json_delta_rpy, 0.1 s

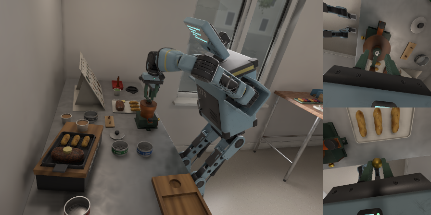R 407 -188 89, 1 0 -100, 1 -100 0, 26. L 483 -4 193, 1 0 -100, 100 -3 1, 46. Base. Camera 858 1019 637, -37 -83 -43, -93 33 16

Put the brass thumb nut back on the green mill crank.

{"right": {"position": {"x": 3.4, "y": 9.9, "z": 23.3}, "rotation": {"roll": -0.4, "pitch": 0.0, "yaw": 4.1}, "grip": 0.00}, "left": {"position": {"x": -1.4, "y": 19.2, "z": 6.0}}}
